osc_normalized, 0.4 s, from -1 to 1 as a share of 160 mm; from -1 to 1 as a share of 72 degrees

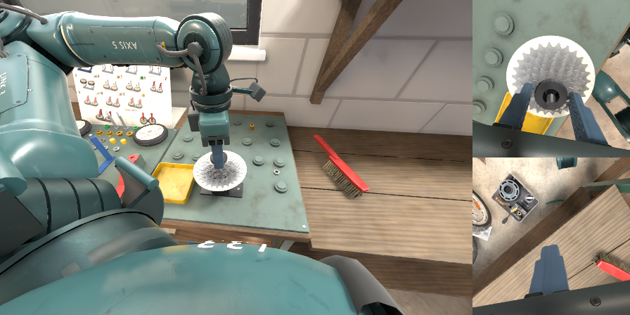R 360 -268 194, 0 0 -100, 0 100 0, 0. L 292 221 140, 0 0 -100, -76 -65 0, 47. Base. Head 33 45. Camera 97 44 391, 59 39 -71, 55 -84 0

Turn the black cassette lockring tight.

[0.000, 0.000, 0.000, 0.000, 0.000, 0.000, 1.00, 0.002, 0.000, -0.001, 0.003, -0.003, 0.712, 0.14, 0.000, 0.000, 0.000, 0.000, 0.000]
